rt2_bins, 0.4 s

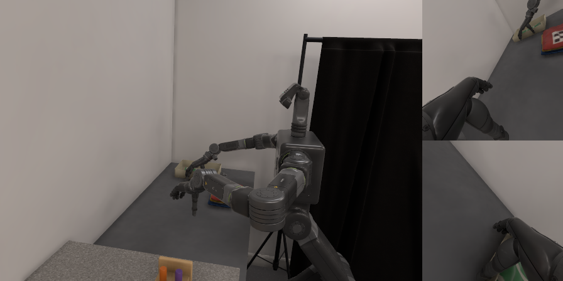R 532 -484 32, 7 2 -100, 93 35 7, 96, tips 16 -12 123, 21 106 124, 4 106 125, -13 107 122, -28 104 102. L 428 202 194, 15 -14 -98, -69 69 -21, 96, tips 15 12 123, 21 -105 124, 4 -106 125, -12 -106 122, -28 -104 102. Base. Camera 178 1270 760, 15 -96 -26, -98 -17 6

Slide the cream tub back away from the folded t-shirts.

0 125 118 128 128 128 128 0 128 128 128 128 128 128 128 128 128 128 128 128 128 128 128 128 128 128 128 128 128 0 128 128 128 128 128 128 128 128 128 128 128 128 128 128 128 128 128 128
